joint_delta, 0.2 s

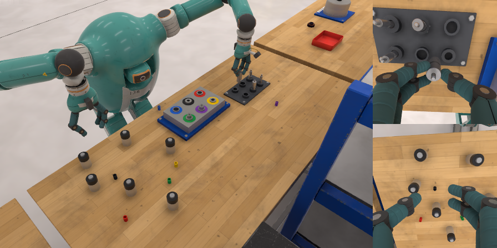R joints 140 106 -91 116 116 -104 -51, 379 -366 1070, -1 0 -100, -3 100 0, 40, tips 0 -29 146, 12 28 146, -12 28 146. L joints 116 98 -86 115 -74 87 -46, 435 344 957, -1 1 -100, 3 -100 -1, 12, tips 0 16 145, 12 -15 147, -12 -12 146. Torso joints 408. Base. Camera 1052 -603 1700, -52 50 -70, 71 71 -2

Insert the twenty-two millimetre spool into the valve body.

Rt500500500i500500500m500500500 L518448528537516515597488t500488496i500510496m500508497 B500500500
